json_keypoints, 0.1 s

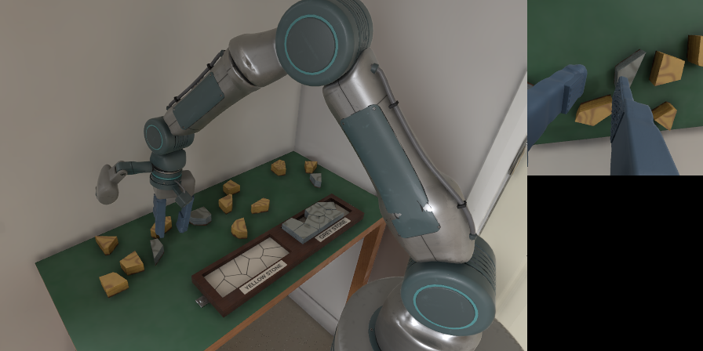R 607 61 64, 8 14 -99, 51 84 16, 34. Base. Camera 98 477 643, 42 -72 -55, -84 -53 5
{"arm": {"points": [597.1, 45.2, 182.5, 593.0, 38.7, 59.8, 620.6, 84.1, 68.3]}, "base": [0.0, 0.0, 0.000]}

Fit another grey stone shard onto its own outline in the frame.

{"arm": {"points": [618.0, 65.1, 171.4, 616.0, 60.7, 48.5, 645.8, 104.4, 58.2]}, "base": [0.0, 0.1, 0.000]}
